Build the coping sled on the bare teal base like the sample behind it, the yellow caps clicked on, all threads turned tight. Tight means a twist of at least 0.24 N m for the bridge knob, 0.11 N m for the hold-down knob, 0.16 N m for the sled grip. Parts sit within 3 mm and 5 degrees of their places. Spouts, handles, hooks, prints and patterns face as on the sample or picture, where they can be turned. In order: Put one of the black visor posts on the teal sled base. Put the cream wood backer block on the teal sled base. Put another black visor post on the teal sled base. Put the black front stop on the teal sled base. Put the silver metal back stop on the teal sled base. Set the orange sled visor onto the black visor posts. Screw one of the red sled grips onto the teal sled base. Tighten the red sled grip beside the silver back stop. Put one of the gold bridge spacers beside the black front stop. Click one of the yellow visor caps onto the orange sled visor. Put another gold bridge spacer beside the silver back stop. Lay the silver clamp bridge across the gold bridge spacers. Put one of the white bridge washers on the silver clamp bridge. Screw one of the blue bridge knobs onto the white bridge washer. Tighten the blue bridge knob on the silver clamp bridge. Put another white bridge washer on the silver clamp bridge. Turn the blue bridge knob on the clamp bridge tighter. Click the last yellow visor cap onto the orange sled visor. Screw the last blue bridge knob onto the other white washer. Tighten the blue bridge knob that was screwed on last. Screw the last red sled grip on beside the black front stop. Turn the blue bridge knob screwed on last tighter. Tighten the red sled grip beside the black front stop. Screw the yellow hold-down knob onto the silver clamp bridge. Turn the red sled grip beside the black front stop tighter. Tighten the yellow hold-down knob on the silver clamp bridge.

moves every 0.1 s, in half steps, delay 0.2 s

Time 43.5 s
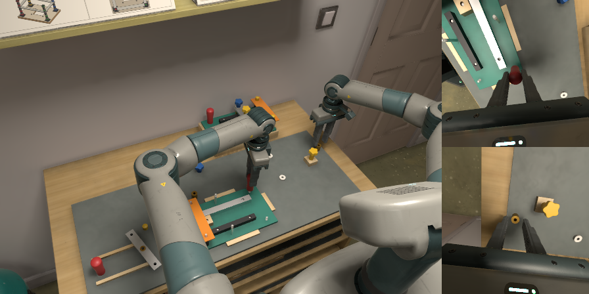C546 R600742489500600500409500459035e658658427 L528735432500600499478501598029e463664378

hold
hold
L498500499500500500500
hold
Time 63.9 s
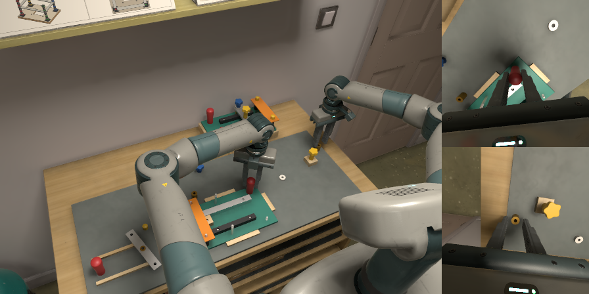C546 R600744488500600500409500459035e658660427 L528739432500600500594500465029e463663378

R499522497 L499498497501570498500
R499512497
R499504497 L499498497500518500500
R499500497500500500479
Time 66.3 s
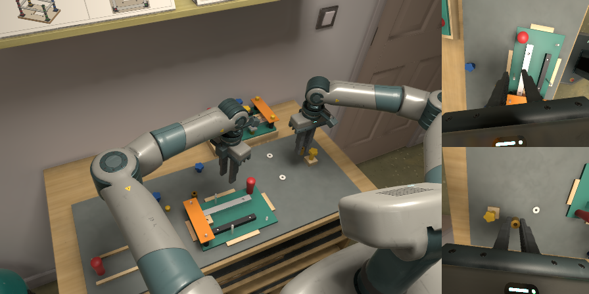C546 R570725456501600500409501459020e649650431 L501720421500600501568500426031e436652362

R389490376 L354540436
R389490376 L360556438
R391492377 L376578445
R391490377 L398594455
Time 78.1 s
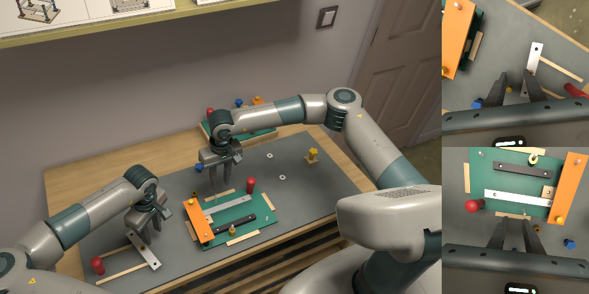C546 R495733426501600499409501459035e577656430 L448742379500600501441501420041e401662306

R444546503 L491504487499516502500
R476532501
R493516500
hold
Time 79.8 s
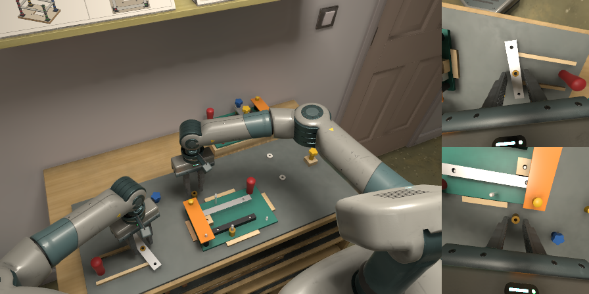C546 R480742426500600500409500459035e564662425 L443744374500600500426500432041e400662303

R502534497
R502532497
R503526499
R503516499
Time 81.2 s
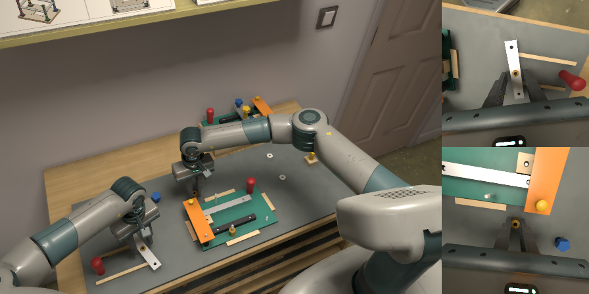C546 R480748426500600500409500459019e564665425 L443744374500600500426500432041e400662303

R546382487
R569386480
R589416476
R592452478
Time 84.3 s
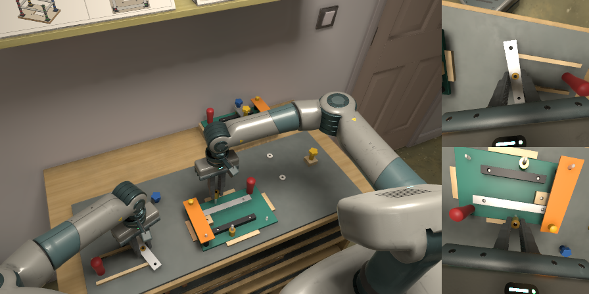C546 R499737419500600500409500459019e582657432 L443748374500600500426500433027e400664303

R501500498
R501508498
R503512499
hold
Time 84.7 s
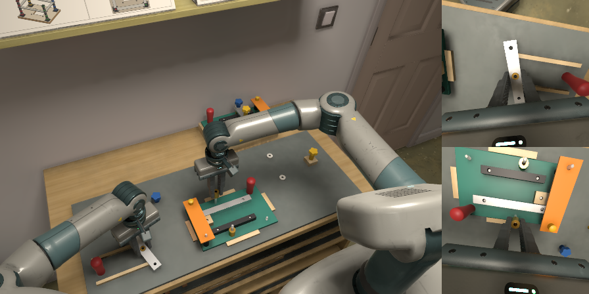C546 R498737419500600500409500459019e582656432 L443748374500600500426500433027e400664303

L503500499
hold
hold
R501514498
R501530498
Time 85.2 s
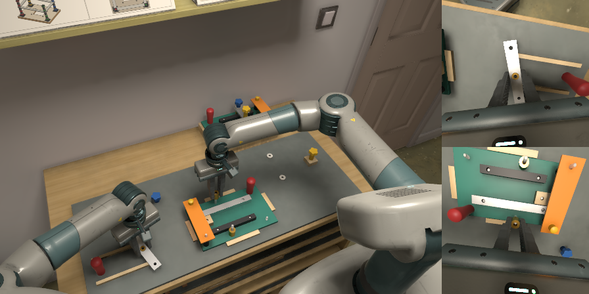C546 R498738419500600500409500459019e582657432 L443748374500600500426500432027e400664303

R503542499
R503544499
R503534499
R501524498
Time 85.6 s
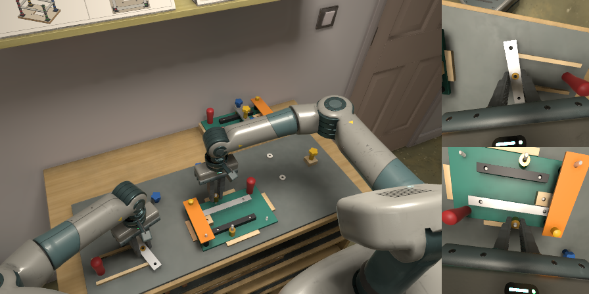C546 R498744419500600500409500459019e581661432 L443748374500600500426500432027e400664303

hold
R503504499500500500510
R503502499500500500508
R503496499 L503498499
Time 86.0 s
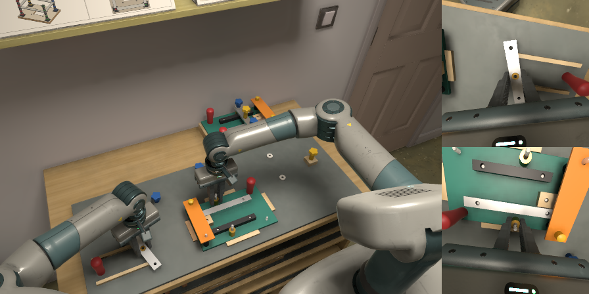C546 R498747419500600500409500459028e581663432 L443748374500600500426500433027e400664303

R502480501 L503484499
R503460499 L508466503
R504426500 L531436515500504500500
R514398504 L560416528500508500500
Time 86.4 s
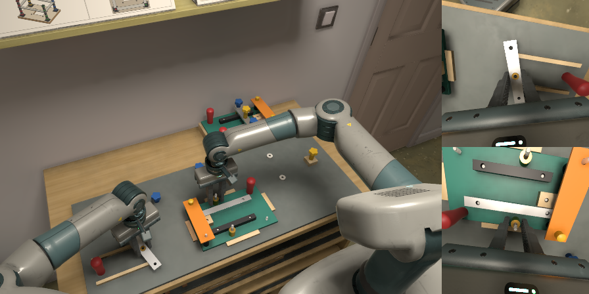C546 R498746419501600500409500459028e581662432 L443748374500600500426500432027e400664303

R550402522e553438514 L593414544500514500500
R591426543500500500510 L619428556500518500500
R623456561 L635448564500520500500
R639472569e588490518 L642462568500520500500e561482640
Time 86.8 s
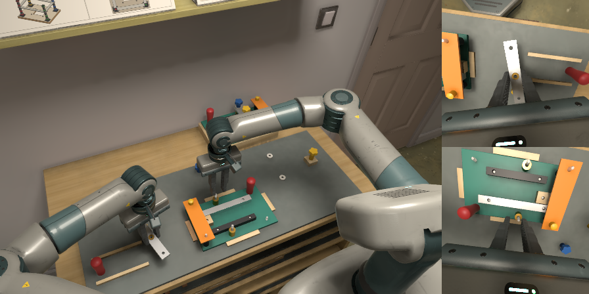C546 R504731422500600500409500459029e588652434 L455735380501600500422501437027e403658314

R643480569e641490516 L643470569500520500500e572482640
R643484569e644494508 L642472568500520500500e581484641
R646490568e648498501 L643472566500520500500e588486634
R644502567e642506492 L643476566503520499500e594492628
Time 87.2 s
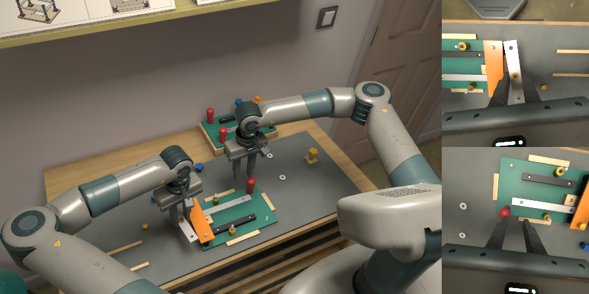C546 R526727433500600500409500459037e611650437 L478729391500600499416500446027e414655337

R640522567500500500500e631516488 L633490563503520499500e593500611
R630542563e583514488 L617508555501518498500e588510596
R609572552e592542485 L581528537
R584592539e564552488 L543538518
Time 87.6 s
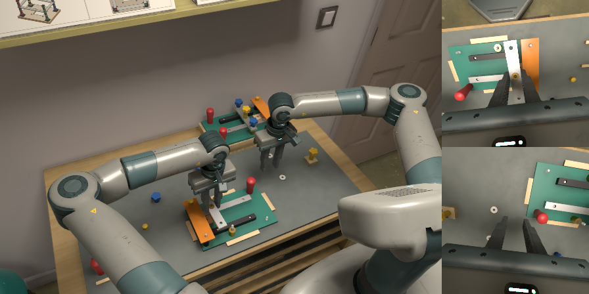C546 R549729444500600500409500459037e633651435 L500727402500600500410500456027e429654356

R553592521e539558491 L514532504
R527572510
R511542502
hold
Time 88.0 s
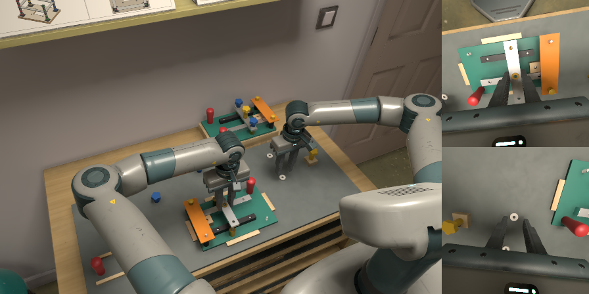C546 R560743450500600500409500459037e642658433 L506733405500600500409500458027e433657360

R501506498
hold
hold
hold
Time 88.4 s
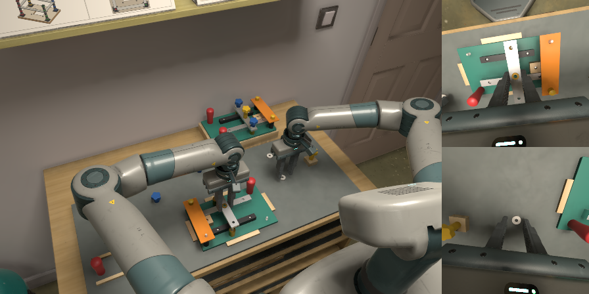C546 R561746450500600500409500459037e642660433 L506733404500600500409500458027e433658360

hold
hold
R495496497 L498498496
L496498495
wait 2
R499498497
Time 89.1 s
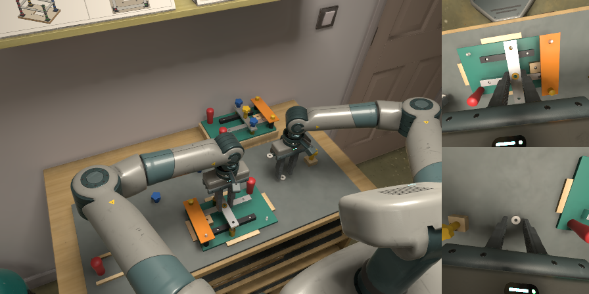C546 R560746450500600500409500459037e642660433 L505733404500600500409500458027e433658360

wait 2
R499508497 L501502498
R499516497 L501508498
R499522497 L501518498
R499522497 L500524500502500501500
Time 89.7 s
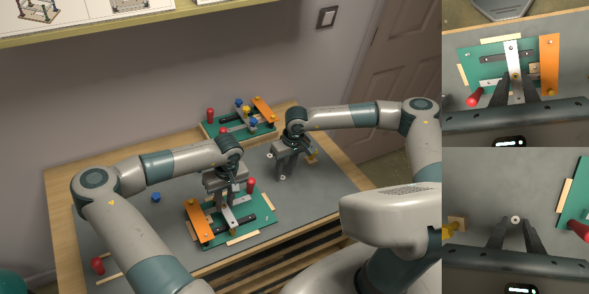C546 R560747450500600500409500459037e642661433 L505733404500600500409500458027e433658360

R499516497 L499528497
R499510497 L499526497
L499518497
R499500497500500500479
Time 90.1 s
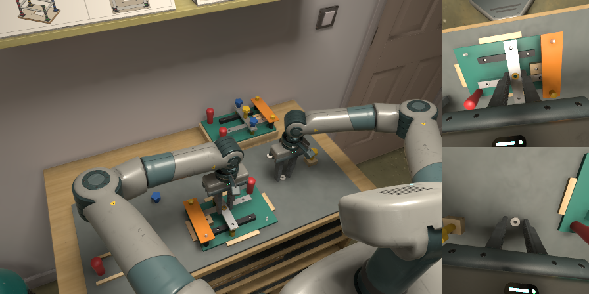C546 R560750450500600500409500459037e641662433 L505737404500600500409500458027e433661360

R499500497
hold
hold
R499500497500500500494
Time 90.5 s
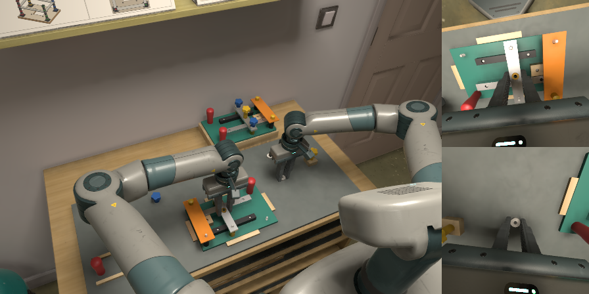C546 R560751450500600500409500459022e641663433 L505739404500600500409500458027e433662360

L499500497
L499508497
L499518497
L499516497
L499510497500500500510
L499502497500500500506
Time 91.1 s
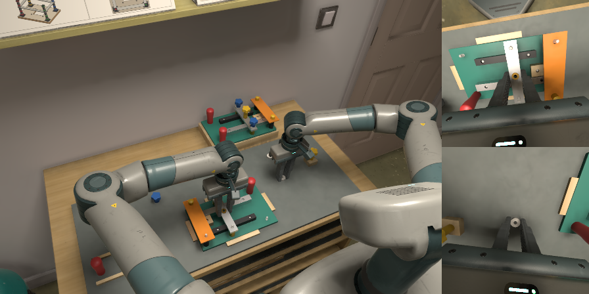C546 R560751450500600500409500459022e641663433 L505741404500600500409500458027e433663360

R500498496 L499496497
R497484493 L499480497
R489468484 L493460500500496500500
R464450456 L464434508500476500500
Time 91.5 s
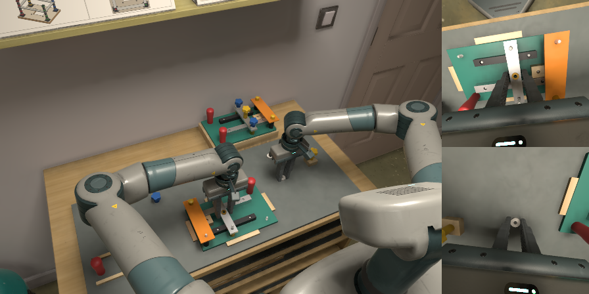C546 R560751450500600500409500459022e641663433 L505742404500600500409500458033e434663360

R438442423 L429420519500450500514
R414442396e423470518 L391432531500426500500
R402446382 L366458536500408500500
R397446378 L353482538500400500500
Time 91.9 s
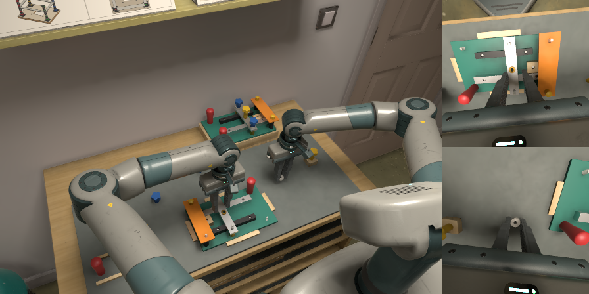C546 R554744442500600500409500459022e635659435 L499732406500600500417500444047e429657356

R399448375 L350496540500396500500
R399448375 L350504540500394500500
R399448375 L350512540502394501500e470504462
R399448375 L354528540502398501500
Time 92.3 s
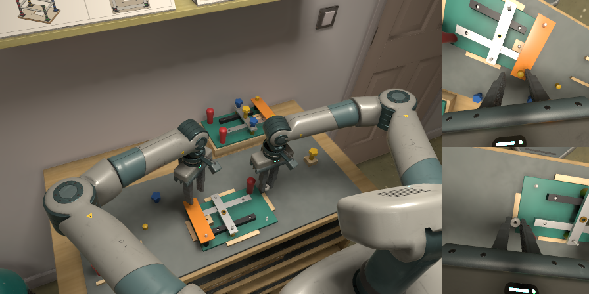C546 R537735423500600500409500459022e617654437 L476729413501600500459500409047e421657347

R398450377 L365544538501406503500
R403464380e361480476 L401556525501432503500
R415482392e373488472 L438554515501458503500
R441508425 L472538506
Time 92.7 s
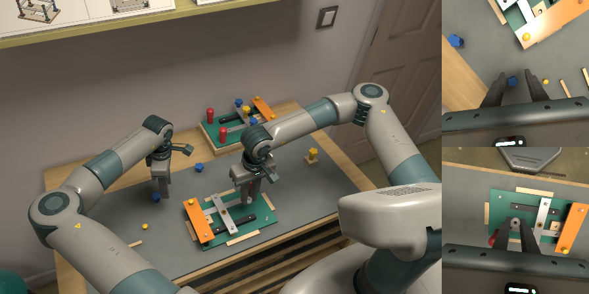C546 R520727404500600500409500459022e595650435 L452734420501600499514499401047e418659343

R470528457 L492520502502492501500
R491530485
hold
hold
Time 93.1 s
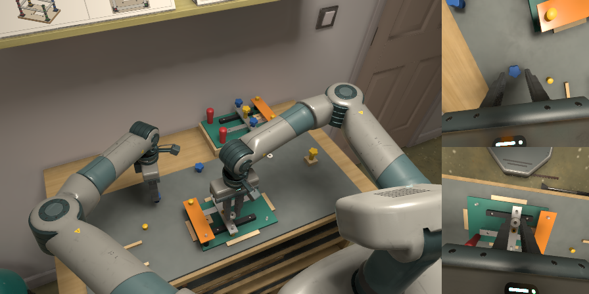C546 R510729392501600500409501459022e584651433 L446740421500600500527500404047e417662342

hold
hold
hold
hold
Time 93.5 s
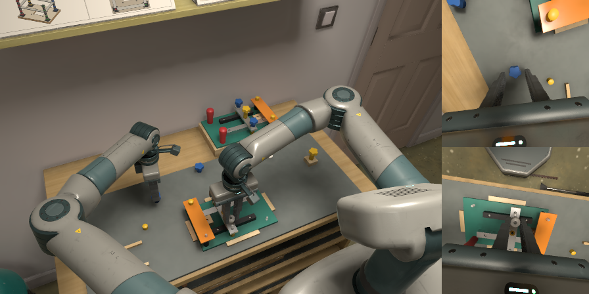C546 R510731392500600500409500459022e584652433 L447740422500600500527500404047e417662342

hold
R507500500 L506496502
hold
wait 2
R503498499
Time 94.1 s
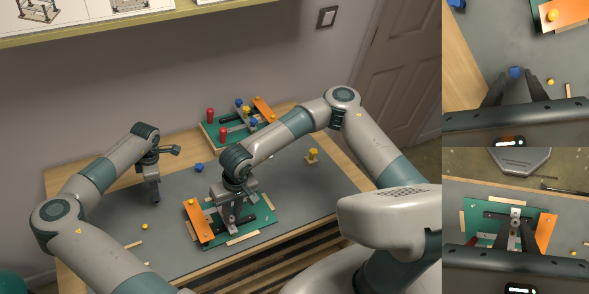C546 R511731392500600500409500459022e584652433 L447740422500600500527500404047e418662342

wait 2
R506504490 L503512499
R509510482 L501526498
R509518482 L501536498
R507522488 L501536498
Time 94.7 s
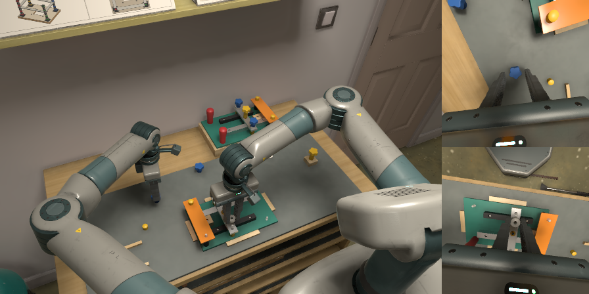C546 R511731392500600500409500459022e584652433 L447740422500600500527500404047e418662343

R503526495 L501528498
R504530498 L503518499
R501530498
R501528498 L501504498500500500479
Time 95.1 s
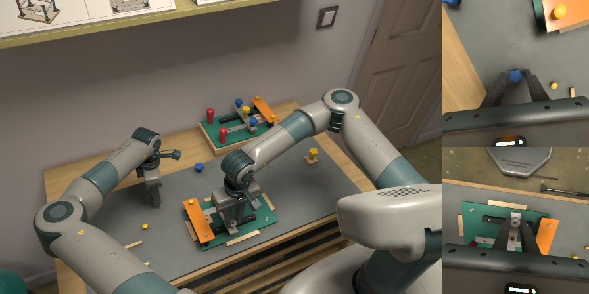C546 R512735390500600500409500459022e584655433 L447747422500600500527500404047e418666343

R501518498
L501500498
hold
hold
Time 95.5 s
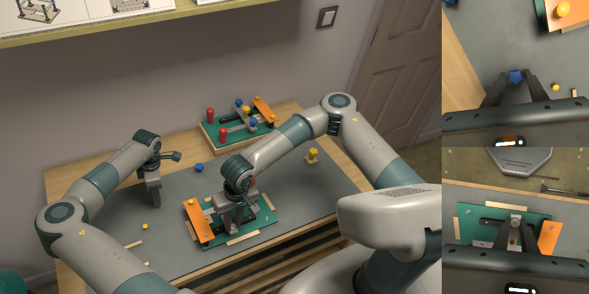C546 R512739390500600500409500459022e583658433 L447748422500600500527500404047e418666343

hold
hold
hold
L503498499501500503493
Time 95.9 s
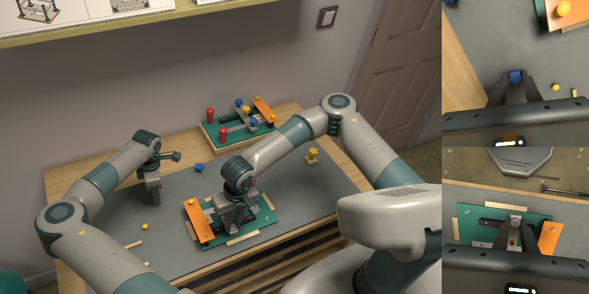C546 R512740390500600500409500459022e583658433 L447748422501600500527500404032e418666343

L503498499501500503504
hold
L501498498500500500500
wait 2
R503502499
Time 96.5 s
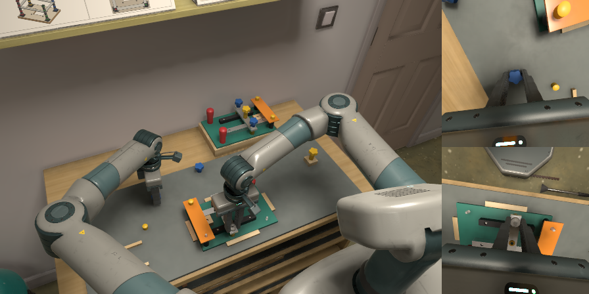C546 R512740390500600500409500459022e583658433 L447748422499600500527500404032e418666343

R503504499
hold
R503502499500500500510
R501498498500500500507
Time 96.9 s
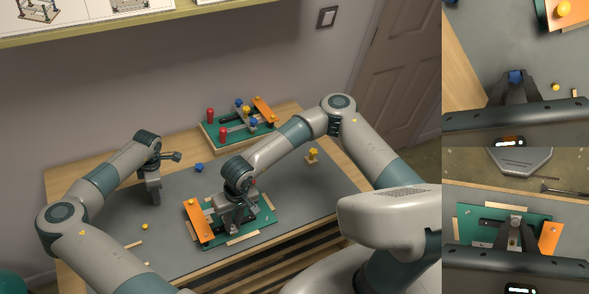C546 R512740390500600500409500459022e584658433 L447748422500600500527500404032e418666343

R501494498
R503480499
R504462505 L503496499
R515438528 L504480498500498500500
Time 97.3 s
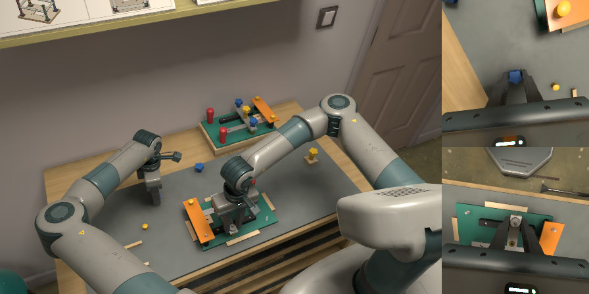C546 R512740390500600500409500459029e583658433 L447748422500600500527500404032e418666343

R529422559500500500508 L510456495500494500500
R545428597 L531420484500478500500
R558450622 L559396471500460500500e495446497
R565474638 L590396455500436500500e497444501
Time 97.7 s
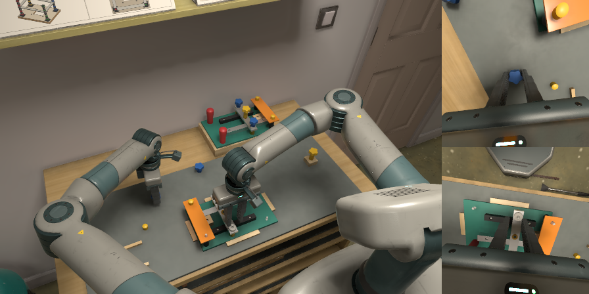C546 R514731395500600500409500459037e591651434 L447744422500600500529500404032e418664342

R566490643 L614412442500418500500
R565498640 L627438433498408499500
R565502638 L631458431498404499500
R563504637 L632474429498402499500
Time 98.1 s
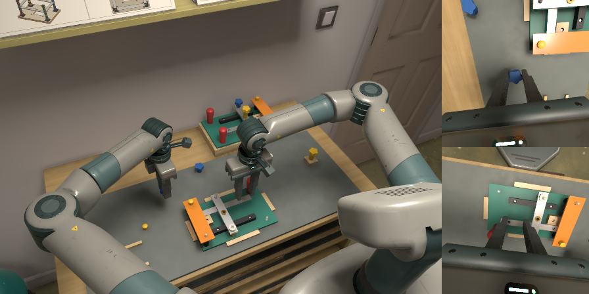C546 R524726417500600499409500459037e608650437 L462729415500600501560501420032e417655342

R561504635e562504499 L635482429498402499500e527486536
R561506635 L635488429498402499500e533486542
R559508634 L633490428498402499500
R562514634 L632492429498402499500
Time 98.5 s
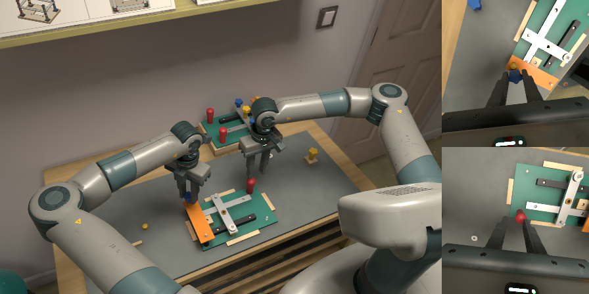C546 R534727439500600499409500459037e620651437 L483724404499600501593501463032e421652347

R561526633 L632494429500402500500
R558542629 L622500435501408498500
R552568616 L590516451501430498500
R545584594 L556526467499456497500
